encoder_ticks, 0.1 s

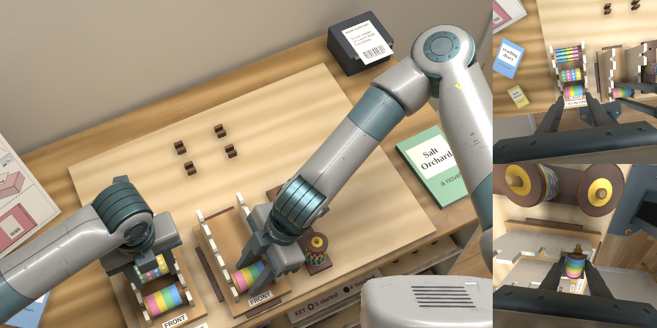R joints 94 19 -109 129 -109 51 27, 407 73 65, 0 42 -91, -100 1 1, 48. L joints 99 53 -90 132 99 -91 79, 448 237 179, 0 0 -100, 0 -100 0, 54. Torso joints 667. Base. Camera -10 209 1279, 47 -17 -87, -42 -90 -5
3120,2262,803,3513,804,2624,2351,48,3175,2650,1021,3553,3171,1009,2951,54,667,0,0,2048

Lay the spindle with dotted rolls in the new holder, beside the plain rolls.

3158,2265,828,3510,888,2635,2363,48,3174,2650,1021,3554,3171,1009,2951,54,667,0,0,2048
